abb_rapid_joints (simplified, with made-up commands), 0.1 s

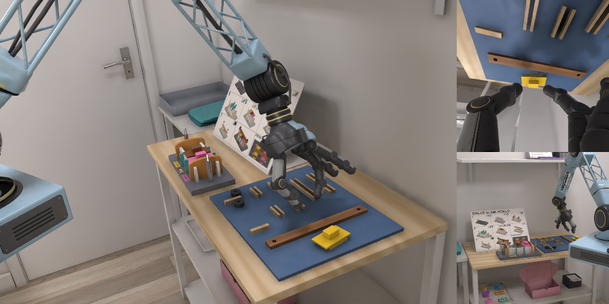R joints 32 39 -1 107 -45 37 25, 561 -457 109, -15 -41 -90, 94 -34 0, 40, tips 0 -33 175, 30 124 157, 0 31 178, -30 125 156. Torso joints 495. Camera -215 -858 633, 71 57 -42, 58 -81 -11
MoveAbsJ [31.6,39.1,-0.9,106.9,-44.5,36.9,24.8], v10, fine, tool0;
g_MoveTo 40.2;
Set_thumb [0.0,-32.6,175.4];
Set_index [30.3,124.2,157.0];
Set_middle [0.0,30.9,177.7];
Set_ring [-30.3,125.2,156.3];
Set_torso [495.0];

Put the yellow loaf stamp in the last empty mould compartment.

MoveAbsJ [34.6,40.9,-1.9,105.3,-45.5,34.4,21.6], v300, fine, tool0;
g_MoveTo 40.5;
Set_thumb [0.0,-33.0,175.3];
Set_index [30.3,124.3,156.9];
Set_middle [0.0,30.7,177.7];
Set_ring [-30.3,126.0,155.9];
